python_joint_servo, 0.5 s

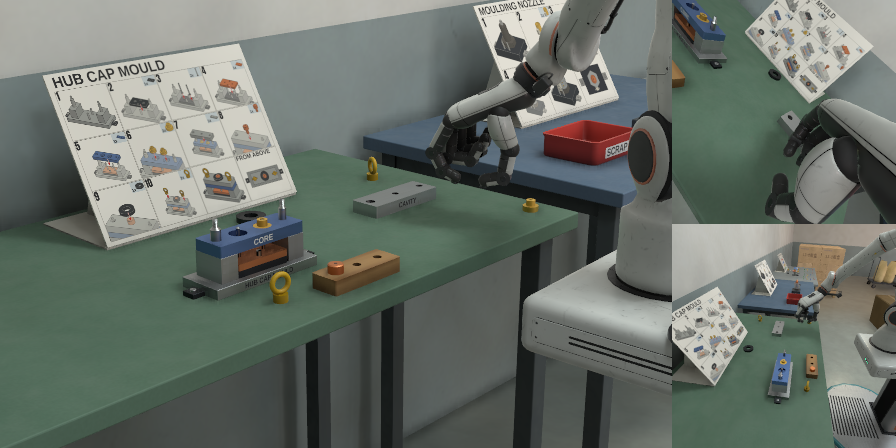R joints 35 2 133 51 45 -116, 492 -136 69, 5 4 -100, 93 35 6, 15, tips 25 41 155, 24 93 157, 9 62 105, -14 57 93, -30 55 85. Torso joints 489. Base. Camera -550 1365 608, 63 -71 -32, -75 -67 -1
arm.servo_j([0.616, 0.031, 2.322, 0.883, 0.777, -2.017])
arm.gripper.move(0.015)
arm.move_thumb(0.025, 0.041, 0.155)
arm.move_index(0.024, 0.093, 0.157)
arm.move_middle(0.009, 0.062, 0.105)
arm.move_ring(-0.014, 0.057, 0.093)
arm.move_little(-0.030, 0.055, 0.085)
torso.move(0.489)
base.move(0.000, 0.000, 0.000)

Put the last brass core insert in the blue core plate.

arm.servo_j([0.857, 0.155, 2.226, 0.834, 0.857, -2.162])
arm.gripper.move(0.016)
arm.move_thumb(0.024, 0.040, 0.155)
arm.move_middle(0.008, 0.062, 0.104)
arm.move_little(-0.030, 0.056, 0.084)
